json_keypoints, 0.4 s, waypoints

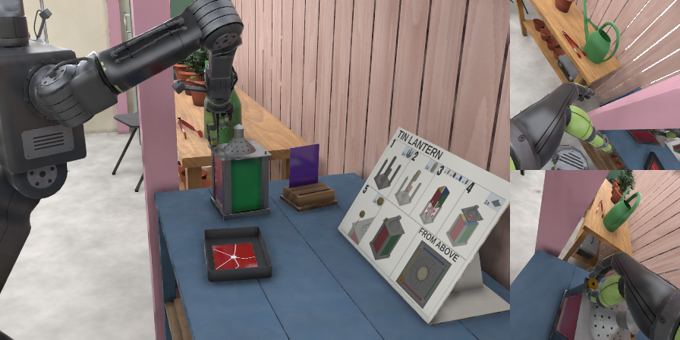R 488 -87 988, 0 0 -100, 59 81 0, 18, tips 15 30 124, 24 64 125, 6 63 125, -10 43 56, -22 42 51. L 328 324 1132, 31 -83 -46, -79 -49 37, 96, tips 15 12 123, 21 -106 124, 4 -106 125, -13 -107 122, -28 -104 102. Base. Camera -386 -1243 1427, 62 70 -34, 75 -66 0
{"right": {"points": [487.7, -86.8, 1108.4, 476.9, -102.1, 988.4, 499.2, -71.3, 988.5], "thumb": [15.1, 30.3, 124.1], "index": [23.6, 63.5, 124.7], "middle": [6.2, 63.1, 125.0], "ring": [-9.7, 43.4, 55.7], "little": [-21.9, 42.0, 51.0]}, "left": {"points": [291.3, 424.0, 1187.1, 282.3, 295.5, 1152.8, 373.8, 352.9, 1110.3], "thumb": [15.0, 12.0, 123.1], "index": [21.1, -105.6, 124.2], "middle": [4.0, -106.2, 125.3], "ring": [-12.6, -106.9, 121.5], "little": [-28.2, -104.4, 102.2]}, "base": [0.0, 0.0, 0.000]}

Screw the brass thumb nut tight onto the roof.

{"right": {"points": [486.8, -86.5, 1108.9, 477.8, -93.4, 988.9, 495.8, -79.4, 988.9], "thumb": [16.4, 37.7, 122.1], "index": [22.8, 59.6, 123.5], "middle": [6.6, 59.9, 123.9], "ring": [-9.9, 42.8, 55.8], "little": [-21.6, 42.1, 51.2]}, "left": {"points": [290.9, 424.9, 1187.1, 282.0, 296.5, 1152.6, 373.5, 353.9, 1110.3]}}
